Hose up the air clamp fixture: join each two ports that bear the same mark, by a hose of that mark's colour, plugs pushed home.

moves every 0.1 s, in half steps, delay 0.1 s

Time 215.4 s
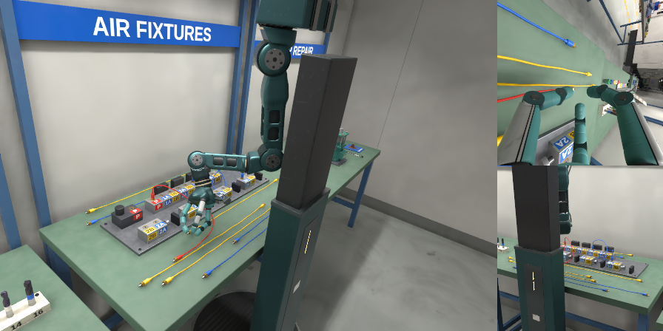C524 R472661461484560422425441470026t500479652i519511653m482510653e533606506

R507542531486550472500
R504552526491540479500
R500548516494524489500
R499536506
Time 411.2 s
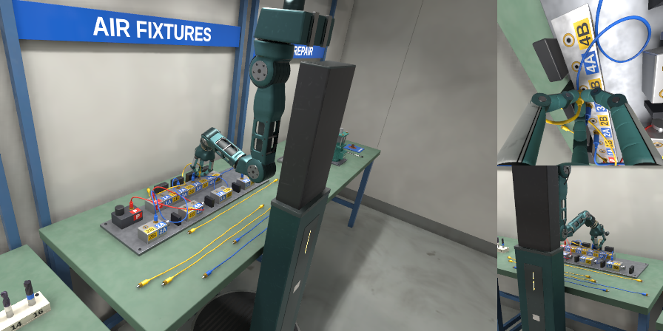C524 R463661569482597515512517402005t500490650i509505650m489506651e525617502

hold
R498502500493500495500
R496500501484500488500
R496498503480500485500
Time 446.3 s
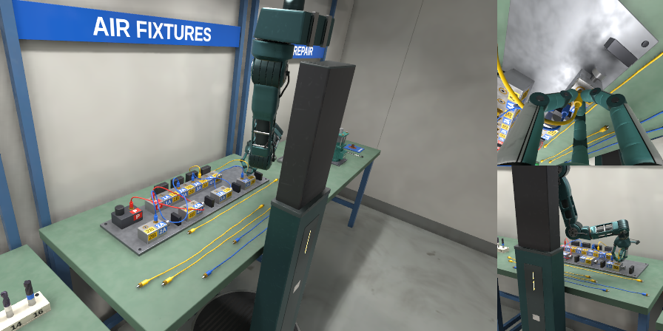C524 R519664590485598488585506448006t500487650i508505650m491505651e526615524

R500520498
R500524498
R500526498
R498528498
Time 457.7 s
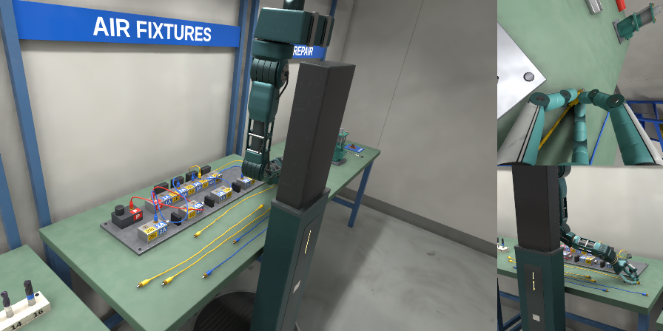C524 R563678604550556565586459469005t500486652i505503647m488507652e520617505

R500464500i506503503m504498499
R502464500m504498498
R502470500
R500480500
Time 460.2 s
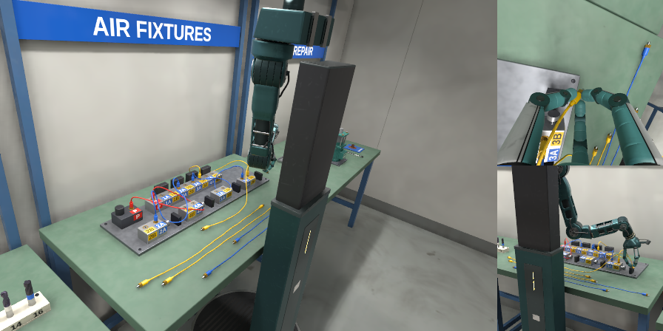C524 R542664605528596504560486421010t500485652i510506650m488507652e524615524

R498508500
hold
hold
hold
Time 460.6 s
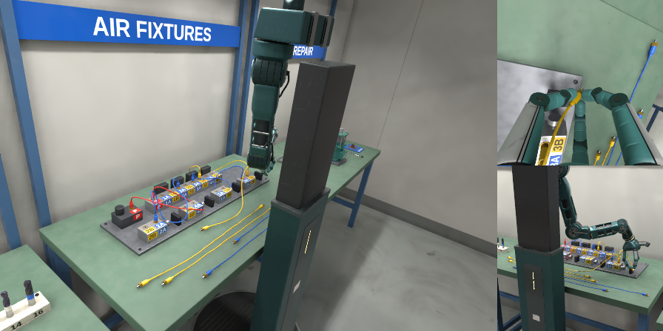C524 R542667605528596504560486421010t500485652i510506650m488507652e524615524

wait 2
R498502498498498500500t500503499i501501501m503498499
R495504497
R493504497
R493506497m503497498
R493508497
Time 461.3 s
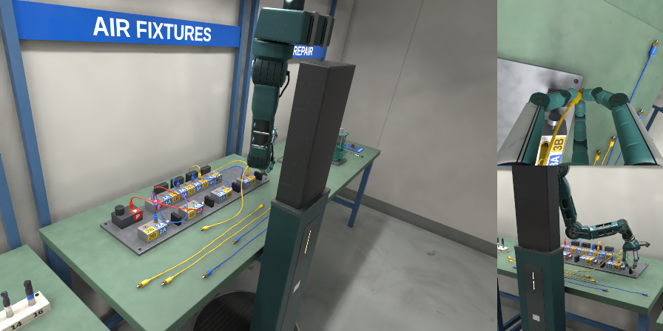C524 R541667605528596504561486422011t500486652i511506651m487507653e524615524

R492510497t500502499
R492510497m502498499
R492508497i501501500m502498499
Rt500502499m502498499
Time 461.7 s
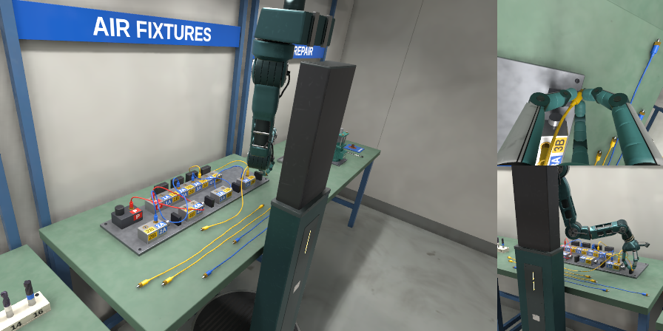C524 R541668604528596504561486422011t500485652i511506651m487507652e524615523

Rm502498499
R498500500m502498499
Rt500501500i499499500
Rm502499499
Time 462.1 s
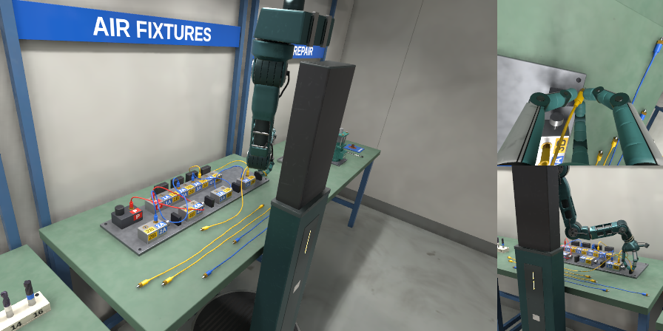C524 R540669604528596504561486422012t500486652i512507651m488507652e524616523

hold
Rt500503499i496498498m505497498
Rt500511494i485492491m515491491
R500500500t500522486i473485479m528484479
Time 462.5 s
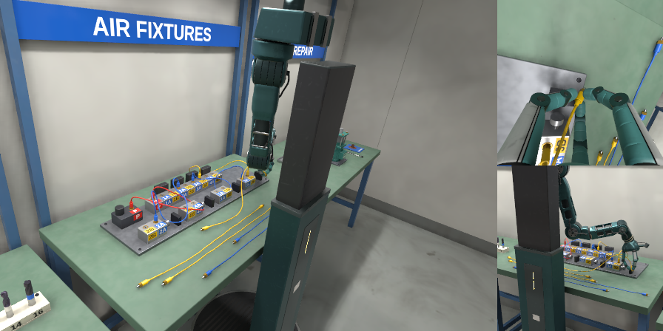C524 R540669604528596504561486422011t500486652i512507651m488507652e524615523

Rt500523485i473484478m529484477
Rt500520488i476486481m526486480
Rm526486481
R502496500m526486481
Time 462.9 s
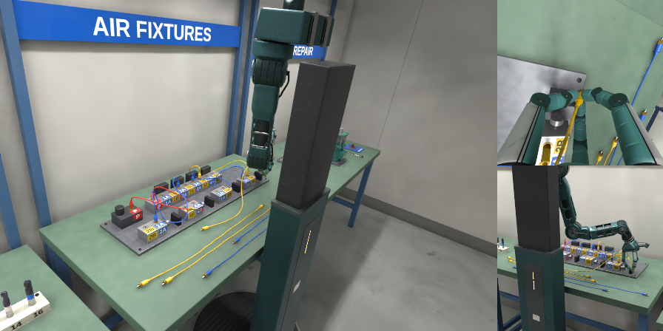C524 R540669604528596504561486422007t500488651i510506650m489506651e524615523

R510480501m526486481
R517460504
R519432505500500502500
R517406506503498506500
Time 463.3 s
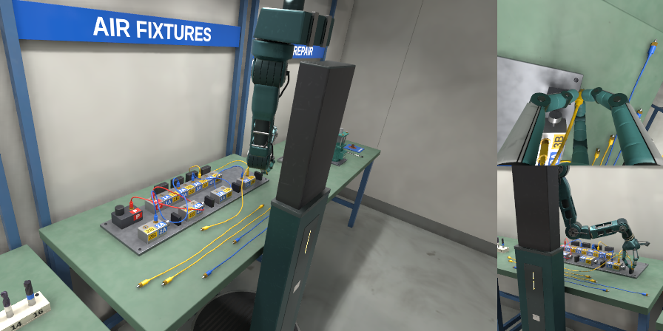C524 R542665604527596504561486422007t500488651i510506650m489506651e524615524

R508380499505496509500t500520487i474485479m528485479
R494368489506494515500t500523485i471484475m531483475
R463380467506490525500t500526483i468482471m534482471
R432400447505486534500t501527481i467481469m535481469
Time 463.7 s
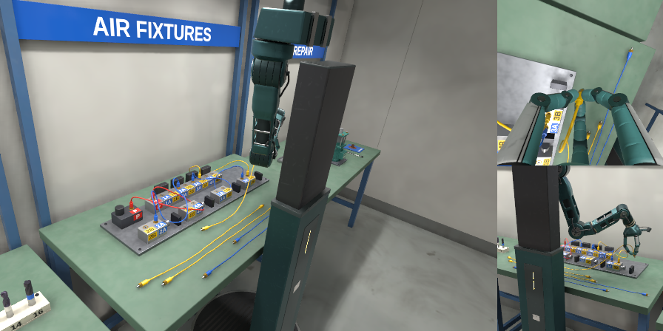C524 R543642604521597508564493423007t500488650i510506650m490506651e527614529

R407428429501482536500m535481469
R395452418497480537500m535481469
R390476411493478537500m535481469
R389494407489476536500t501526482m535481469
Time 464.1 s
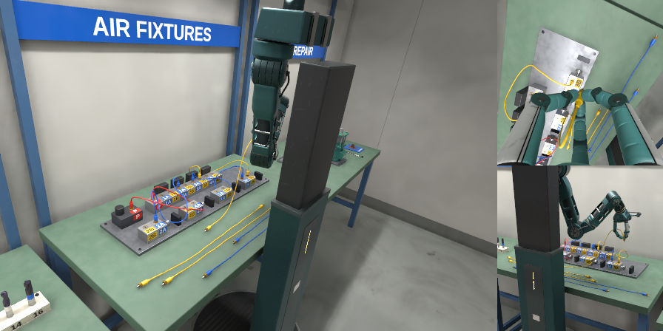C524 R526625591496599512572511431006t500489650i509505650m490506651e527615526

R395512402486472528500m535481469
R404526397483470521500m535482469
R418548393481468509500m535482469
R431568399484466498500t501526482m535482469
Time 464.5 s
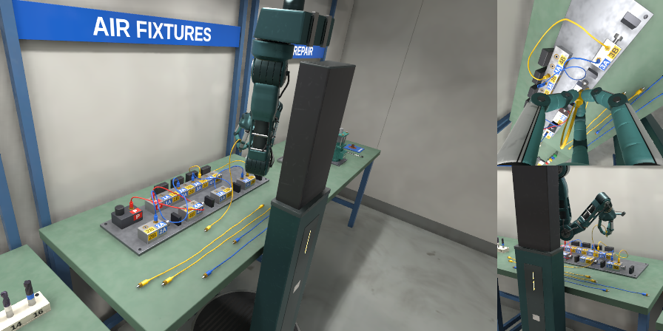C524 R504626570476597500581520444006t500489650i509505650m490506651e522617512

R447590425491472491500t501526482m535482469
R461604455497480490500t501526482m535482469
R476600477501488492500t501526482m535482469
R488584490503494493500t501526482m535482469
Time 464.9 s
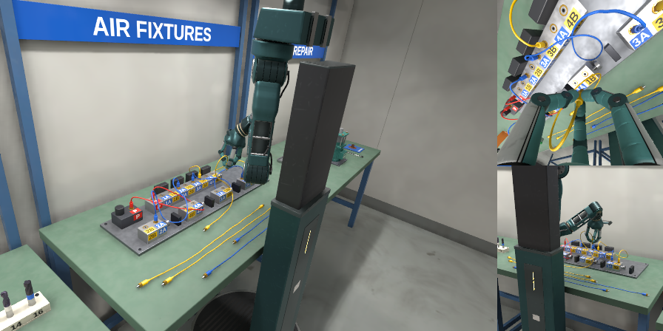C524 R493644554482598489591513460006t500489650i509505650m490506651e521617493

R497560496t501526482i467482468m535482469
R500540500t501526482m535482469
R500520500500500500500t501524484i469483471m533483472
R500508500t501519489i474486479m528487480
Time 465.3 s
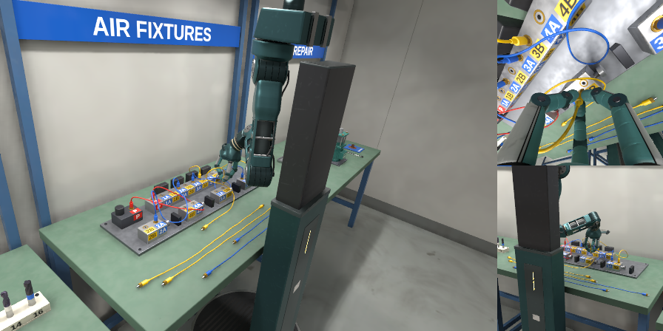C524 R491657553485598489592510463006t500489650i509505650m490506651e522616488

R500502500t501518490i476487481m526488482
Rt501518490i475487481m527488482
Rt501518489i475487480m527488481
Rt501518489i475487480m527488481
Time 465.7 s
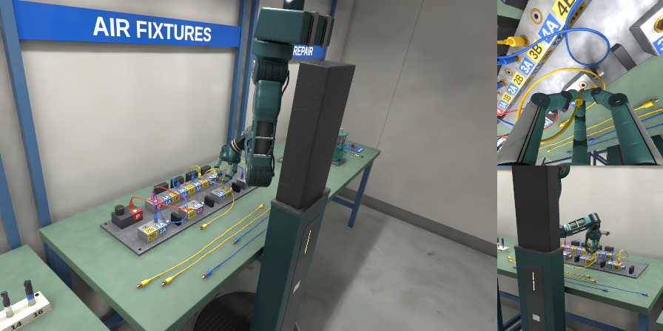C524 R491659553485598489592510463007t500488651i510505650m489506651e522616488

Rt501518489i475487480m527488481
Rt501518489i475487480m527488481
Rt501518489i475487480m527488481
Rt501518489i475487480m527488481
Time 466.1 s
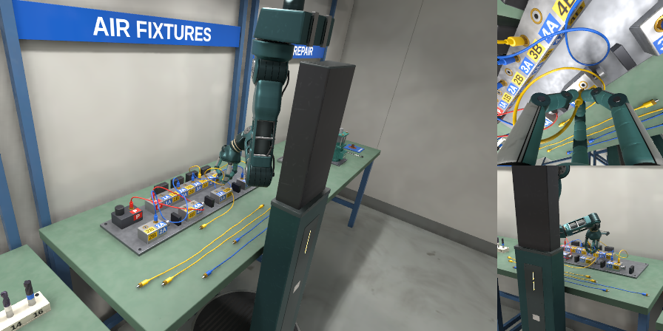C524 R491659553485598489592510463007t500488651i509505650m489506651e522616488

Rt501518489i475487480m527488481
Rt501518489i475487480m527488481
Rt501518490i475487480m527488482
Rt501518490i475487480m527488482
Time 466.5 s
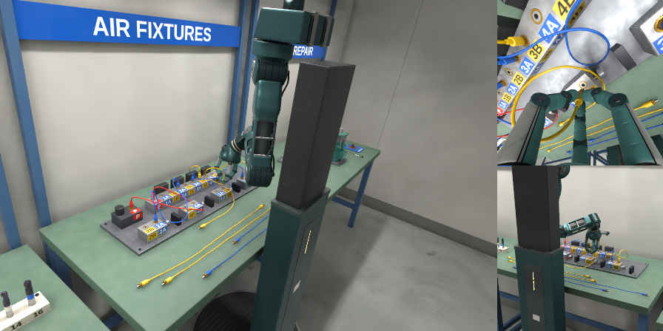C524 R491659553485598489592510463007t500488651i509505650m489506651e522616488

Rt501518490i475487480m527489482
Rt501518489m527489481
Rt501518489m527489481
R500504502497500505500t501518489m527489481
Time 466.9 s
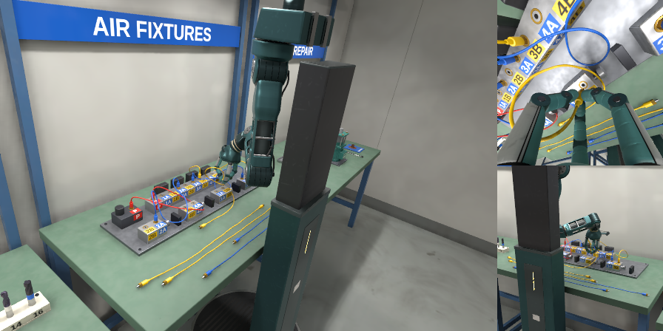C524 R491659553485598489592510463007t500488651i509505650m489506651e522616488

R501510504494500511500t501518490i475487480m527489482
R501512504494500511500t501518490i475487480m527489482
R500512502t501518490i475487480m527489482
R500510500498500500500t501518489i475487479m527489481
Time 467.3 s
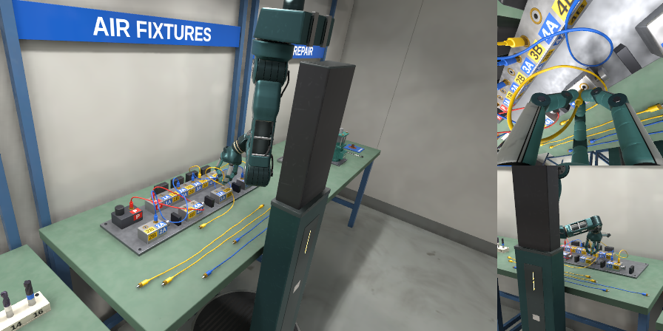C524 R491660553479597486592514463007t500488651i509505650m489506651e521616489

R500508500t501518489i475487479m527489481
R500506500t501518489i475487479m527489481
R500508500t501518490i475487480m527489482
R500508500t501518490i475487480m527489482
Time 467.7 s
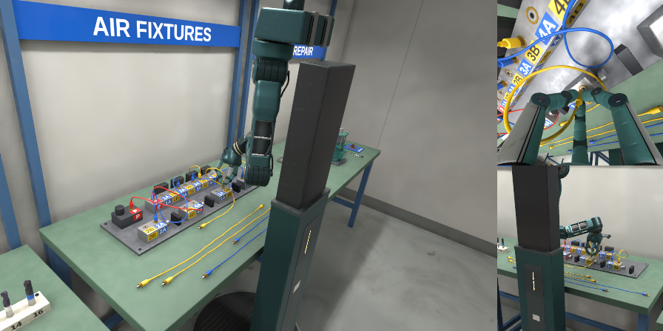C524 R491662553479597485592514462007t500488651i509505650m489506651e521616490

Rt501520488i472485476m529487479
R500506500t501523485i469483472m533485474
Rt501526483i467482468m535483470
Rt501526482i466482467m536483469
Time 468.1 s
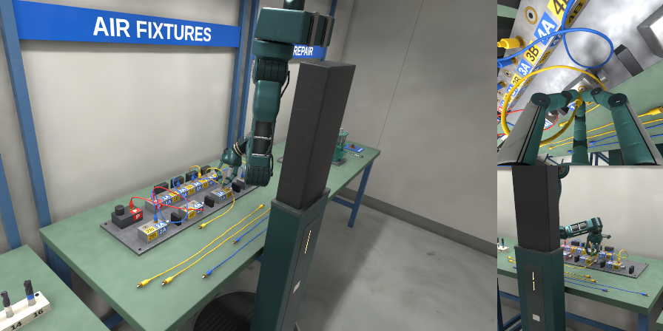C524 R491662553479597485592514463006t500488651i509505649m490506651e521616490

Rt501526483i466482467m536483470
Rt501526483i466482467m536483470
R498508498t501526483i466482467m536483470
R498514498t501526483i466482467m536483470
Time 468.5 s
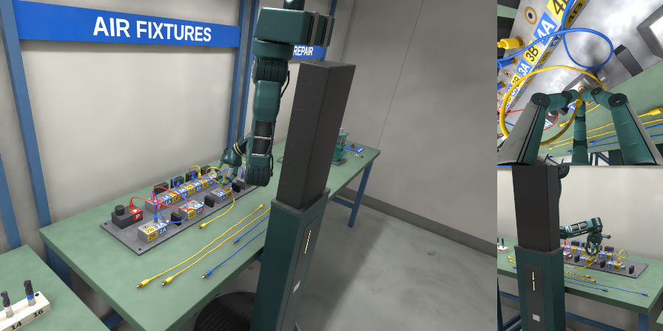C524 R491662553479597485592514462006t500489650i509505649m490506651e521616490

R500518498t501526483i466482467m536484470
R500522498t501526483i466482467m536484470
R498524498t501526483i466482467m536484470
R498528498t500527480i469482472m535480468
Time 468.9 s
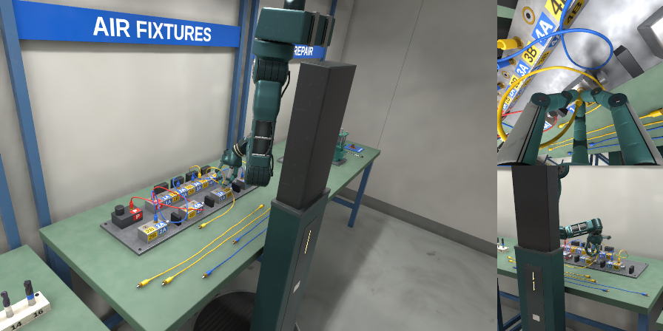C524 R492664553479597485592514462006t500489650i509505649m490506651e521616490

R498522498
R500524498
hold
hold
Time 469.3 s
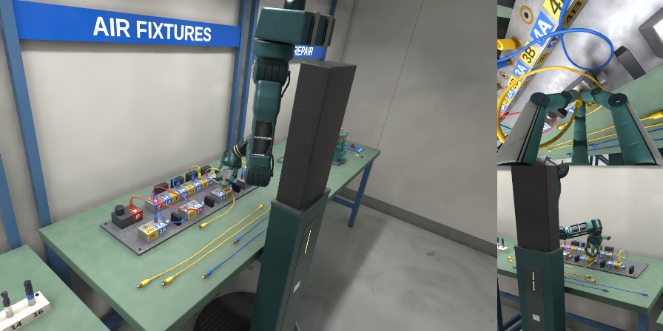C524 R491665553479597486592515463006t500489650i509505649m490506650e521616490

hold
hold
R498516498
R498508498
R500502498
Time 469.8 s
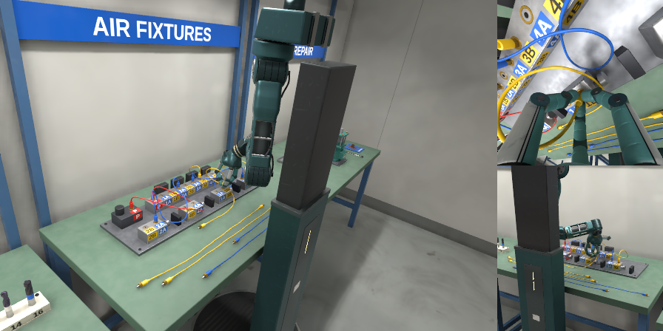C524 R491664553479597486592514463006t500489650i509505649m490506650e521616489

R500496498
R500496498
Rt500525484i471483475m532482473
Rt500527482i469482471m534480469
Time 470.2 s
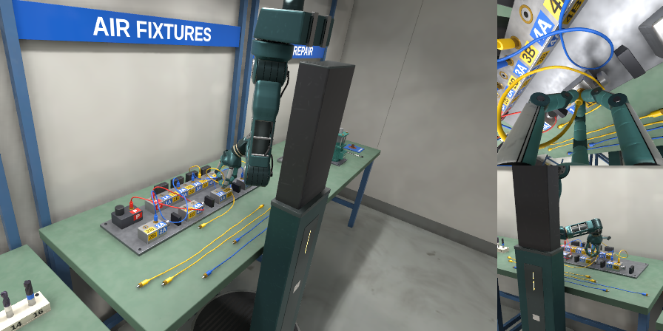C524 R491664553480597485592513462006t500489650i509505650m490506650e521616489

Ri468482471
hold
hold
Rt500519489i478487483m525486482
R500498500t500505498i494497497m507496497
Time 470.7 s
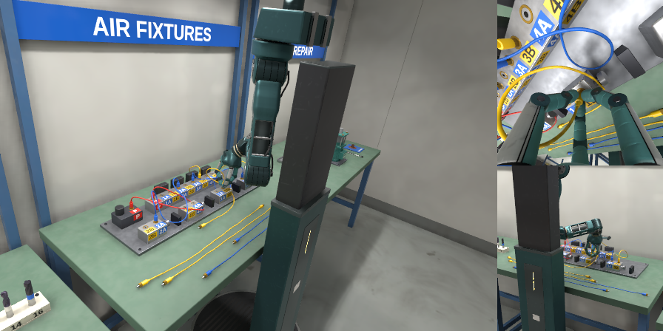C524 R491664553480597485592514462006t500488650i509505650m490506651e521616489

Rt500499500i501500500m499500500
R500494500m501500500
R500480500t500500499m500500499
R500458502t500500499i500500499m500500499
